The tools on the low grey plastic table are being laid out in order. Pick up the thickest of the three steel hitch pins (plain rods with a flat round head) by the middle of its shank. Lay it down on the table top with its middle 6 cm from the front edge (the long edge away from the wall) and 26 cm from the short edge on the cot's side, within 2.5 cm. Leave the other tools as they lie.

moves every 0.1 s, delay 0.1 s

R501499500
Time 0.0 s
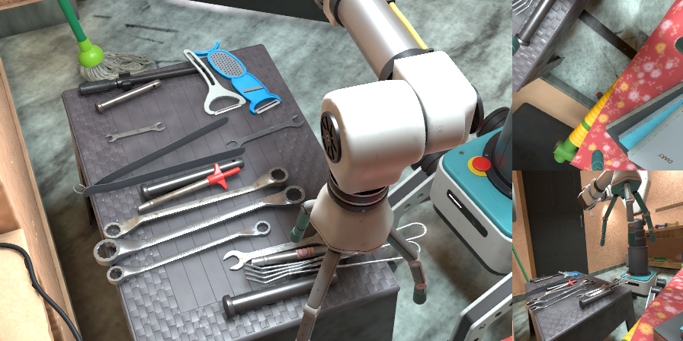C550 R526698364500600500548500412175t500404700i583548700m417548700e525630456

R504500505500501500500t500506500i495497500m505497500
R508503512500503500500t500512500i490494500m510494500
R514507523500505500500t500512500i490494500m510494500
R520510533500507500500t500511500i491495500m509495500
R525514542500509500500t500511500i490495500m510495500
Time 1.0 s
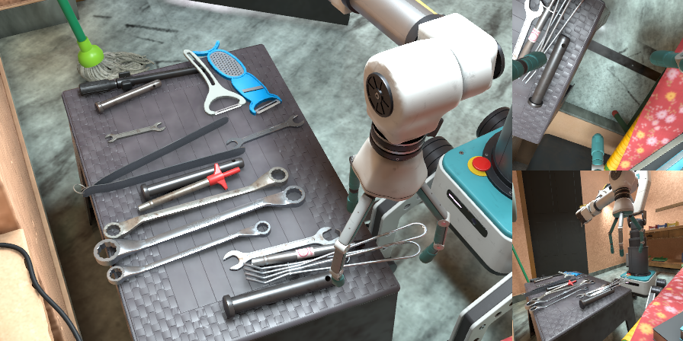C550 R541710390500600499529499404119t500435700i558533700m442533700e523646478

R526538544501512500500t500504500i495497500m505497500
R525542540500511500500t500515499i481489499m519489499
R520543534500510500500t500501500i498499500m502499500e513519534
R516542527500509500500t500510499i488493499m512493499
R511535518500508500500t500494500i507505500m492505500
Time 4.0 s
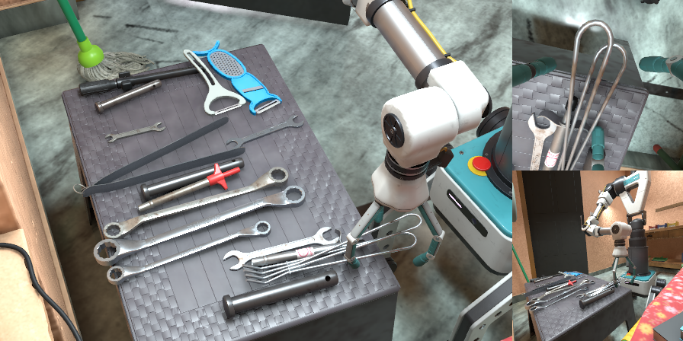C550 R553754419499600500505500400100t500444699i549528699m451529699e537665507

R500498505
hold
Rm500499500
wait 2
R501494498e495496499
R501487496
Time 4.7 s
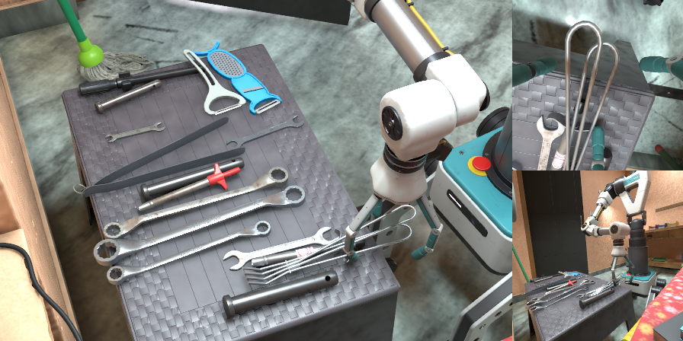C550 R553753421499600500505500400100t500444699i549528699m451529699e537665509

R499480495500499500500
R495475494501497499500t500503500i497498500m503498500
R483471488502494500500t500509500i493495500m507496500
R470470480503493500500t500512500i489494500m511494500
R458475472504491500500t500512500i489494500m511494500
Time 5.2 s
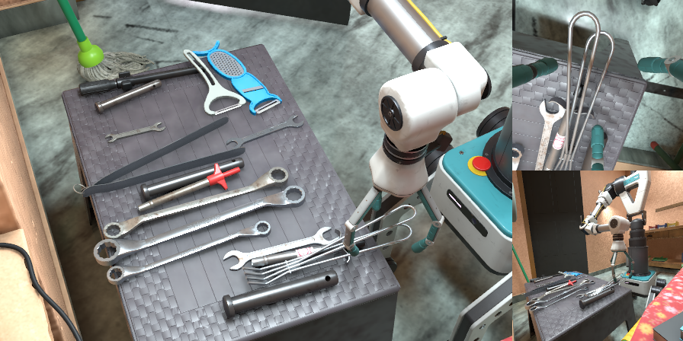C550 R551745419500600501508501400093t500448699i546526699m454526699e533662507

R450482467504491500500t500512500i489494500m510494500
R446488465504490501500t500512500i490494500m510494500
R445492464503490501500t500511500i490494500m510494500
R447495465503491501500t500507498i491494498m510494498
R451497468503492501500t500501500i499499500m501500500e493478459
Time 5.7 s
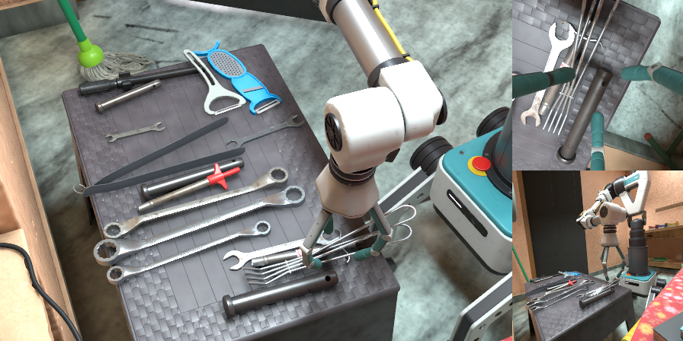C550 R529738405499600507523507403054t500468699i529517699m471517699e525653491

R461500475502493501500t500503500i497498500m503498500
R472501481501495501500t500513497i485492496m515491496
R485501490500497501500t500500501i500500501m501499501
Rt500496501
hold
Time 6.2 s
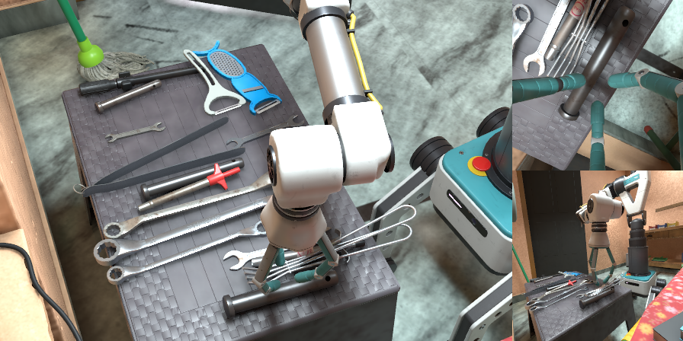C550 R512738395498599510532510406027t500478697i517510697m484509697e524646477

hold
Rm499501500
hold
hold
R500509500501500500500
R499520501
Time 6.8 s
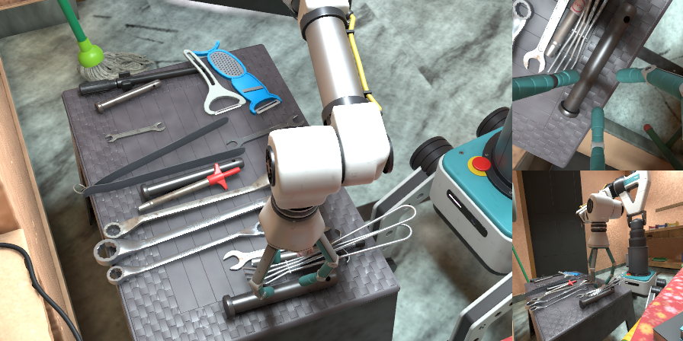C550 R512738395497600510532510406046t500471699i526515700m475515700e524646477

R499529502501500501500
R499531502
R499527502
R499523502
R500517502
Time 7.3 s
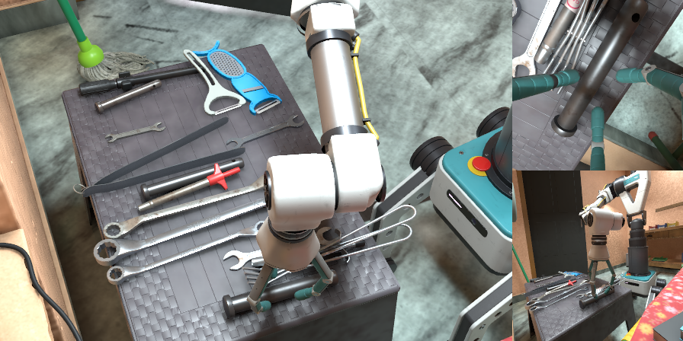C550 R511750396497599511532511406046t500471699i526515700m475515700e528649474

R501513501
R500508501
R500505501
hold
R501500500
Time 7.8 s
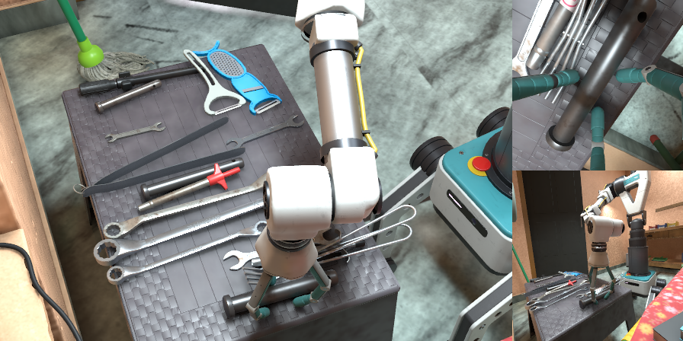C550 R511756396497599511532511406046t500471699i526515700m475515700e531651473

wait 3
Rt500502501i497498500m503498500
Rt500508501i492495500m508495500
Rt500512500i489494500m511494500
Rt500504499i498499499m502499499
Rt500508497i491495496m509495496
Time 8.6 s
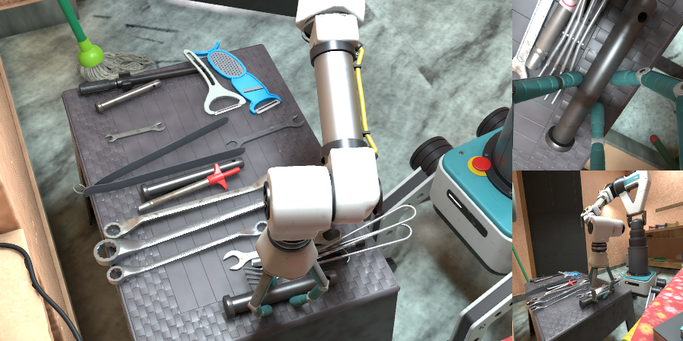C550 R511756396496599511532511406031t500477700i519511700m482511700e531651473

Rt500520492i477486489m523486489
Rt500530488i464478482m536478482
Rm530479484
Rt500533488i475479486m525479486
R501493499
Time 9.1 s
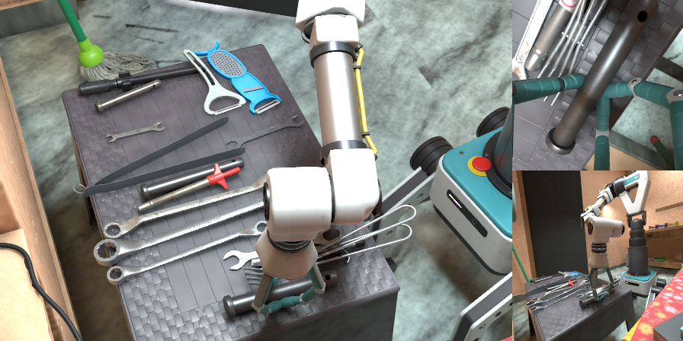C550 R511756396497599511532511406015t500479699i504509695m496509695e531651473

R501488499
R500480500
R500474500
R500467500e486490507
R501465499e486489506
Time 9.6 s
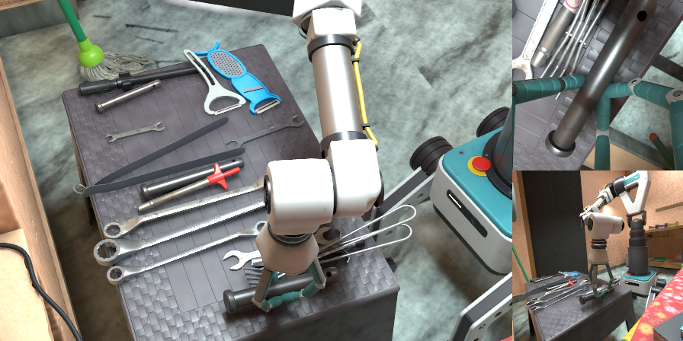C550 R511752396496599510532511406015t500480699i504510695m496510695e529650475

R501470500e488490504
R502477500
hold
R500492500
hold
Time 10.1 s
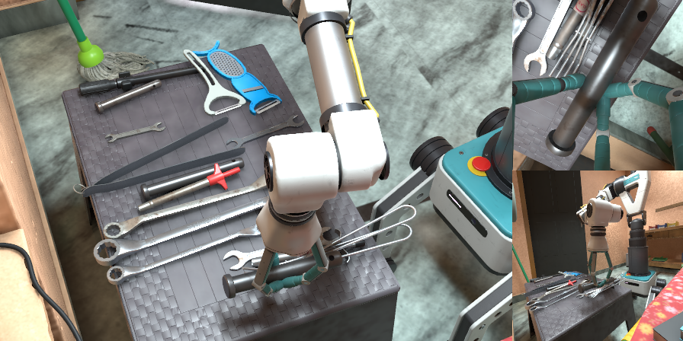C550 R511741396496599510532511406015t500480699i504510695m496510695e524646477

hold
R503496505500495500500
R505496512500488500500
R507497522500480500500
R509497528500474500500
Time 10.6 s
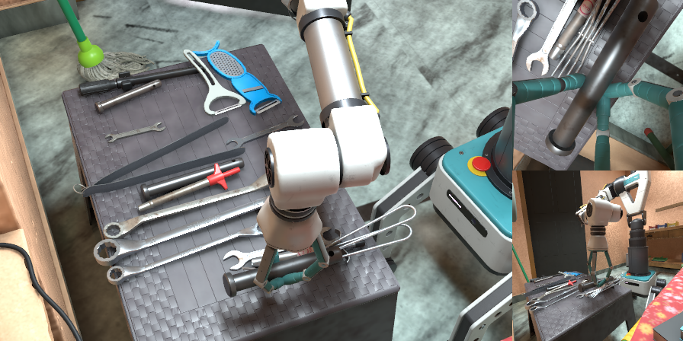C550 R511741398496599510537511408015t500480699i504510695m496510695e523646479

R511497536500468500500
R513497542501463500500
R514497547501460500500
R514497548501458499500e484485548
R514497549500458499500e485482548
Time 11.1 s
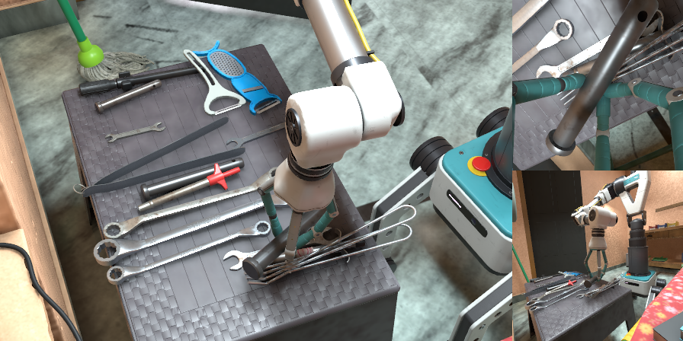C550 R515741414491599507577511437015t500480699i504510695m496510695e517645498

R514497549500458499500e487481548
R514497549501458500500e489481547
R514498549501459500500e492481546
R514498549501463500500e495481545
R514498549500468500500e498481545
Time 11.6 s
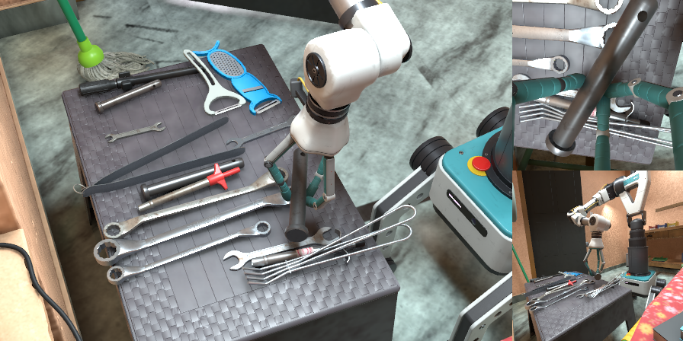C550 R521741435489599500599511497015t500480699i504510695m496510695e512637519

R513499546500476500500
R513502543500483499500
R510508533501490499500
R508515524
R504521513
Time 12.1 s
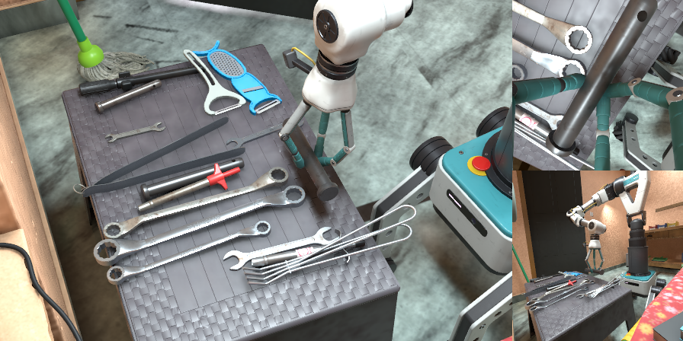C550 R526743455491599496594510533015t500480699i504510695m496510695e513631537

R502524506
R501521501500500501500
R501516499
R501510500
R501506500
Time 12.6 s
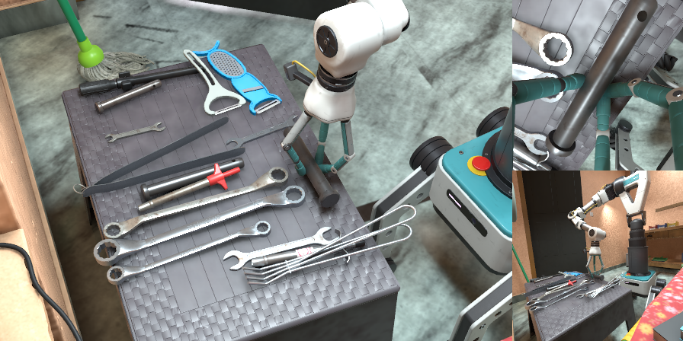C550 R527754458490599497593510534015t500480699i504510695m496510695e515635537

R501503499
R501501500t500518494i476486488m524486488
Rt500513496i481489492m519489492
Rt500510497i485491494m515492494
Rt500507498i489494496m511494496
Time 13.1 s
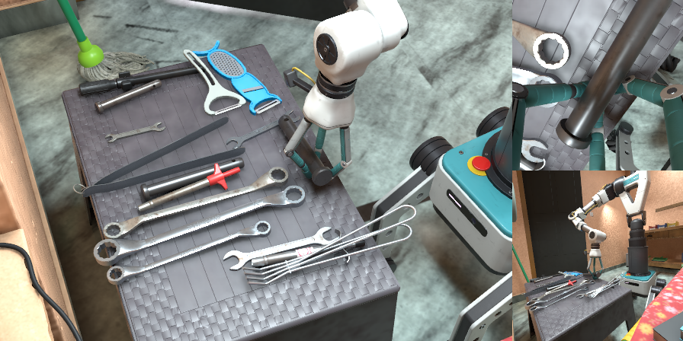C550 R527756458490599496593510534000t500494696i504502695m496502695e516637537

Rt500504499i494496498m507496498
Rt500502501i497498500m503498500
Rt500501500i500499500m501499500
Rt500501500i501500500m499500500
R501499500t500501499i501499500
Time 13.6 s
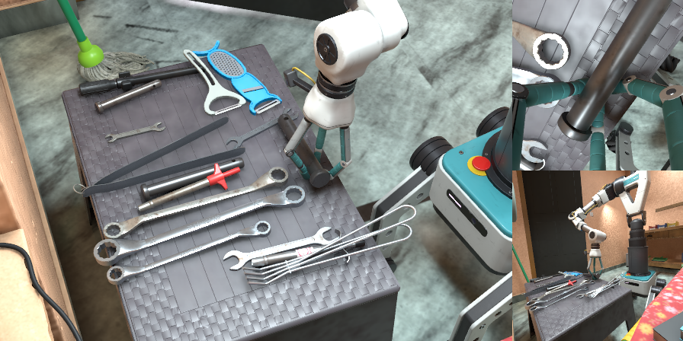C550 R527756458490599497593510534002t500490699i505504697m495503697e516637537

Rt500501500i500499500m500499500
R502499500t500501500i500499500m500499500
Rt500500499i500499500m499500500
Rt500500499i501499499
Rt500499499i502500499m498501500
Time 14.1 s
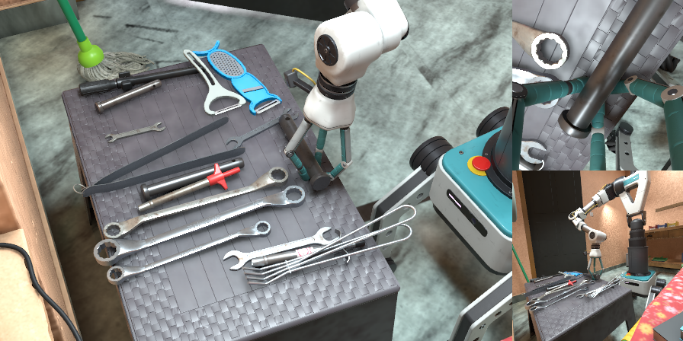C550 R527757458490599497593510534006t500487699i506506698m494504698e516637536

Rt500495499i509503500m492504500
Rt500487500i517506501m484508501
Rt500483500i522508501m479511501
Rt500486500i520507501m481509501
Rt500496500i507503501m494503501
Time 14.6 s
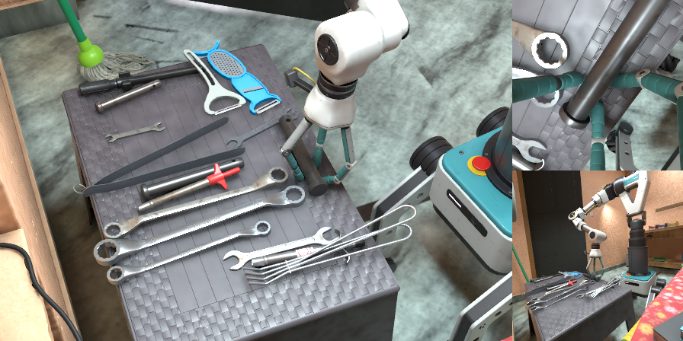C550 R527756458490599497593511534040t500472699i522513699m478513699e516637537

Rt500503501i498500501m500500501
Ri495498501
Rt500503500i495498500m503499500
Ri496499500m503499500
hold
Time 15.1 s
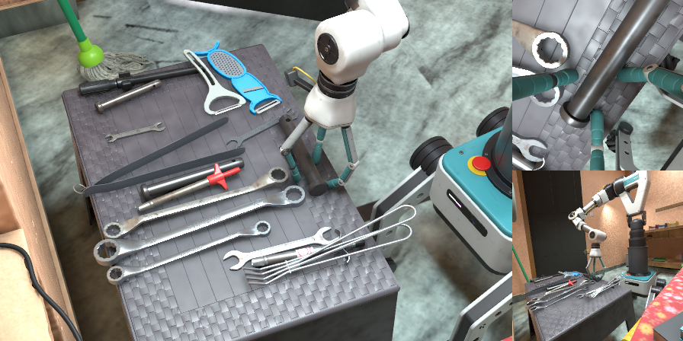C550 R527756458490599496593510534049t500470700i527515700m472516699e516637537

Ri498500500m503499501
hold
R501500501
Ri501500500m502500500
hold
R502500501
hold
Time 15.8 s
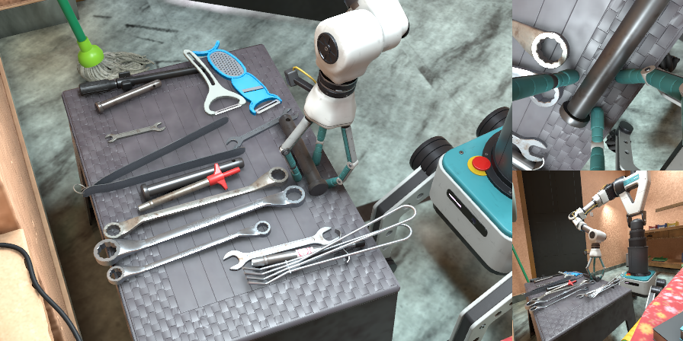C550 R527756458490599496593510534045t500471699i524514699m475514700e516637537

R502500501
Ri501501500
R502500500
R502500500m500502500
hold
R502500502m499502500
R500499508
R497498514
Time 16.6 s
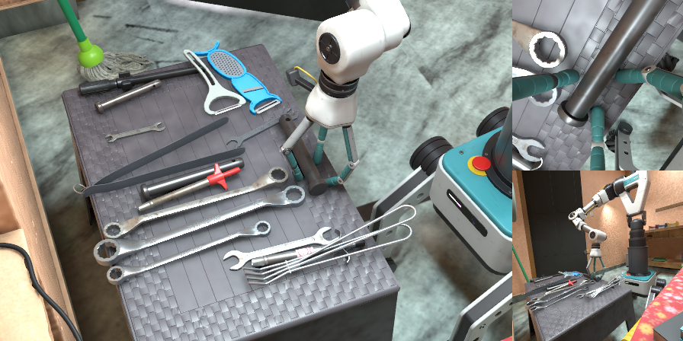C550 R528756459490599497593510534045t500471699i525514699m476514699e516637537

R494498520500501500500
R492497522
R493497520
R495498516m499500500
hold
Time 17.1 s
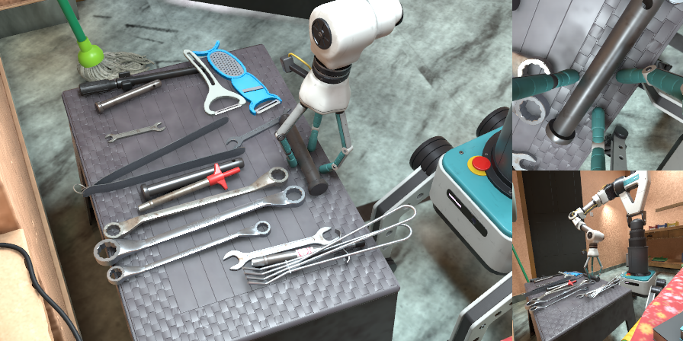C550 R525756467490599497594510533046t500471699i525515699m475515699e517634544

hold
R501498500
hold
hold
Rt500503500i497498500m503498500
Rt500509500i492495500m508495500
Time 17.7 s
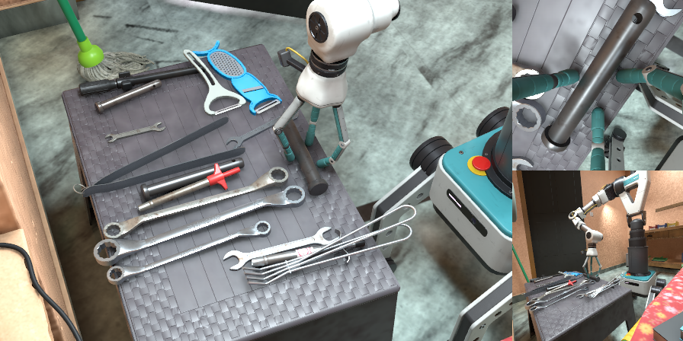C550 R525756469490599497594510533046t500471699i525515699m474515699e517633546

Rt500512500i490494500m510494500
Rt500499500i490494500m510494500
Rt500505498i496497498m504498498
Rt500517494i483489492m516490493
Rt500530489i472482485m527483486
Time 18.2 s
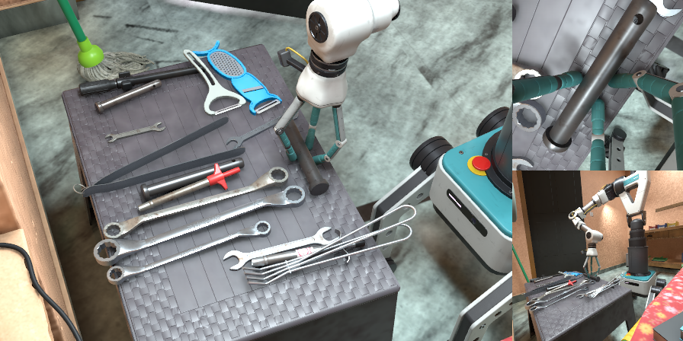C550 R525756469490599497594510533028t500475700i515510700m485509699e517633546

Rt500532488i470479484m529480485
Rt500535487i478477488m523478487
Rt500535486i483477489m519477488
R500496499t500533488i484476490m518476488
R500493499i485476489
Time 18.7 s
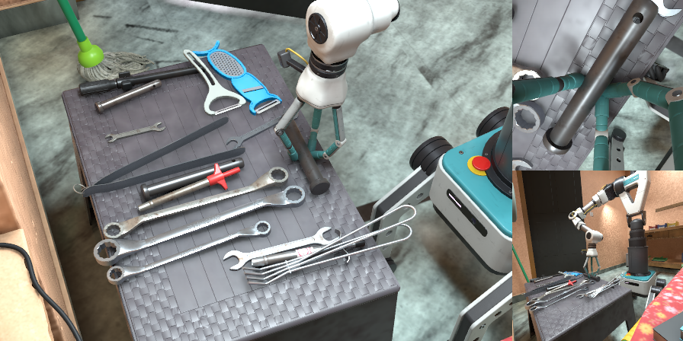C550 R525756469490599497594510533015t500478698i504509695m495509695e517633546

R501489498i485475489m517475488
R502486495
R503485490t500534487i486475490m515475489
R503487483500499501500
R505489477500498501500i488475490m514475489
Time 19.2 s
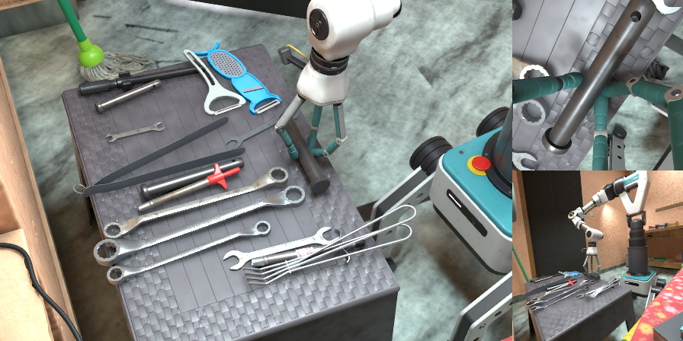C550 R525753468490599497594510533014t500477699i504508695m495507695e517632546

R505495476500497500500e494504480
R504502480500498500500t500535486i490475490m513475489e496505481
R503507486e498506485
R503508492i491475491m512474490e501506490
R502506497t500536486i492475491m511474490
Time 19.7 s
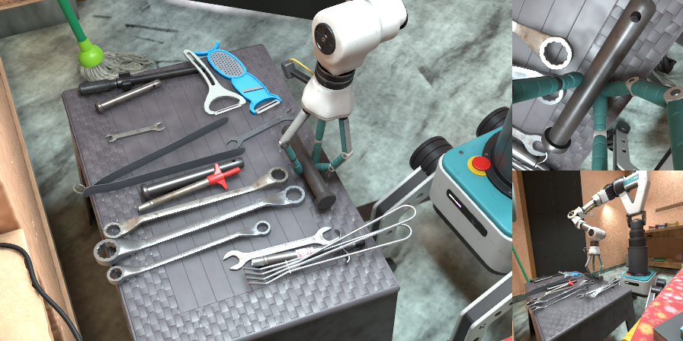C550 R526753459491599497593510536014t500476699i504507696m494507696e515634538

R501504499i493474492m510474490
R501502500
Ri494474492m509474491
R501498500
hold
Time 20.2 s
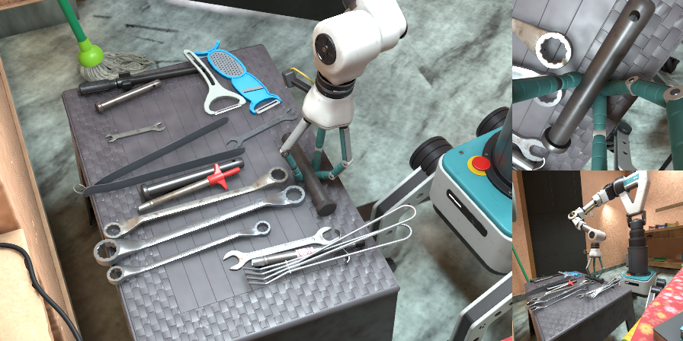C550 R527756458491599496593510536014t500476699i505506696m494506696e515636536

hold
R500500500t500525492i493487496m509487495
Rt500506498i499496499m501496499
Rt500499500i501500500m499500500
R501499500t500498500i502500500m498500500
Rt500499500i502500500m498500500
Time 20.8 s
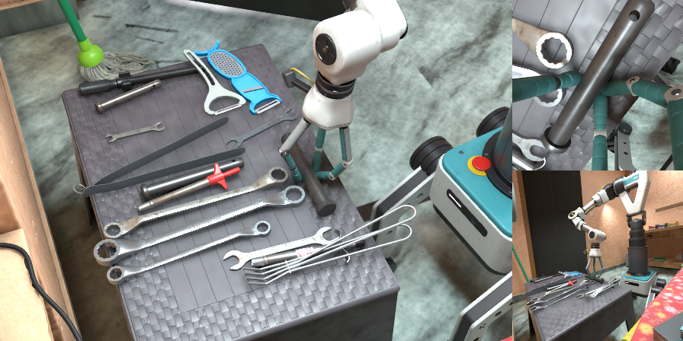C550 R527756458490599496593510536018t500473699i506508696m493507696e515636536

Rt500498500i503500500m497500500
Rt500494500i511504501m489505501
Rt500491500i520508502m481508502
Rt500495500i517507502m485507502
Rt500500501i510504502m492503502
R501498500t500503500i502501501m498501501
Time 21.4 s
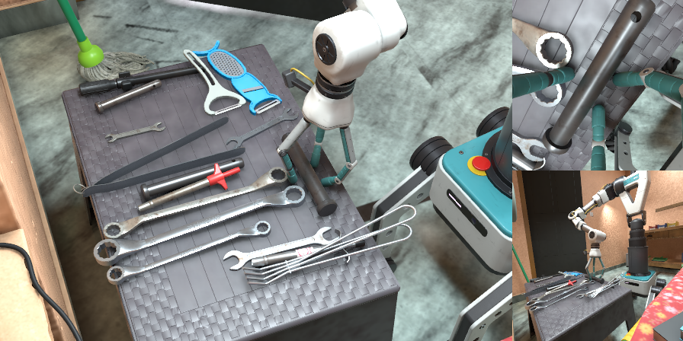C550 R527756458490599496593510536048t500465699i524515698m476515698e515636536

R501493500t500504500m499500501
R502487500
R503477500
R505468501t500496500i505502500m495502500
R509457503t500490500i510505500m491505500
